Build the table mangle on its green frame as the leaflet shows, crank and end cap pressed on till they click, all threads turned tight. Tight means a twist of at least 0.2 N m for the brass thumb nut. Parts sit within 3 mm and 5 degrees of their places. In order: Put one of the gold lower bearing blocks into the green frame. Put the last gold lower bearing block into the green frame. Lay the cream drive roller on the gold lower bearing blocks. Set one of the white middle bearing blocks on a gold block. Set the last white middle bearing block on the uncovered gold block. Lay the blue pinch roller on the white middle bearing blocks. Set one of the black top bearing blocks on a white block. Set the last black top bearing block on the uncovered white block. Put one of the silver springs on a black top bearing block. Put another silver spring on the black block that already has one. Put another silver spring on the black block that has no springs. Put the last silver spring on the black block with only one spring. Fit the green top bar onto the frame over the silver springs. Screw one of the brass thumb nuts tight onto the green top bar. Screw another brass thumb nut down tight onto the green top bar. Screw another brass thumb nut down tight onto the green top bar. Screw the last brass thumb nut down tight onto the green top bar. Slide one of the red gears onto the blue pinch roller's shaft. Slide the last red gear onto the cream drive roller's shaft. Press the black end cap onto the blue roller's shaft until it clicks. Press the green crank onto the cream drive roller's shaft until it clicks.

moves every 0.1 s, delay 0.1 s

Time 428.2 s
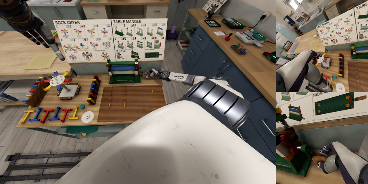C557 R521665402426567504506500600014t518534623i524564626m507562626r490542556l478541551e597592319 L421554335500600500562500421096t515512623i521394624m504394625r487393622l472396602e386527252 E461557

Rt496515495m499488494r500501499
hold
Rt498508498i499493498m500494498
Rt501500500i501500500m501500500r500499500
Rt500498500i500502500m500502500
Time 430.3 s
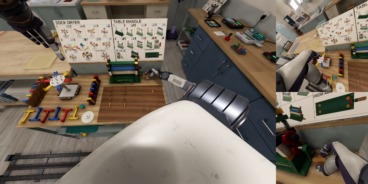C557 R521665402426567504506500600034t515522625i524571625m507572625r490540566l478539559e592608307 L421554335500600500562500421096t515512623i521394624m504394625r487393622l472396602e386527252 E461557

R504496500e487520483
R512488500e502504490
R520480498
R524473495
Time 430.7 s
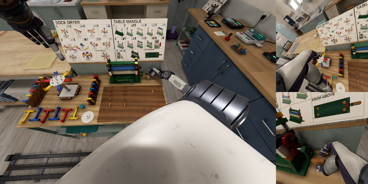C557 R526660402426567505506500600034t515522625i524571625m507572625r490540566l478539559e592610301 L421554335500600500562500421096t515512623i521394624m504394625r487393622l472396602e386527252 E461557

R523466490
R519460484
R516458480
R514457480
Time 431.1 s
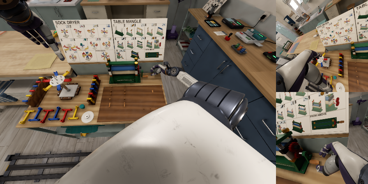C557 R533647397426567505506500600034t515522625i524571625m507572625r490540566l478539559e600604297 L421553335500600500562500421096t515512623i521394624m504394625r487393622l472396602e386527252 E461557

R514457480
R514457480
R512463482
R509472487
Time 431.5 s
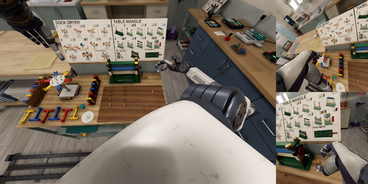C557 R539629388426567505506499600034t515522625i524571625m507572625r490540566l478539559e610595288 L421553335500600500562500421096t515512623i521394624m504394625r487393622l472396602e386527252 E461557

R505483492
R502493497
hold
hold
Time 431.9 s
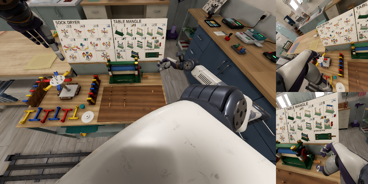C557 R541622385426567505506500600034t515522625i524571625m507572625r490540566l478539559e612593284 L421553335500600500562500421096t515512623i521394624m504394625r487393622l472396602e386527252 E461557

hold
hold
hold
hold
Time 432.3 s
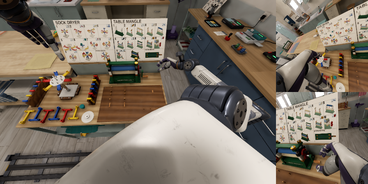C557 R541622385426567505506500600034t515522625i524571625m507572625r490540566l478539559e612593284 L421553335500600500562500421096t515512623i521394624m504394625r487393622l472396602e386527252 E461557

hold
hold
hold
hold
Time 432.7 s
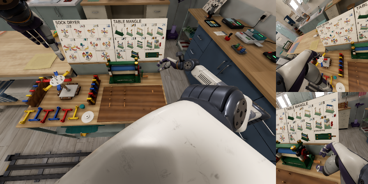C557 R541622385426567505506500600034t515522625i524571625m507572625r490540566l478539559e612593284 L421553335500600500562500421096t515512623i521394624m504394625r487393622l472396602e386527252 E461557

done
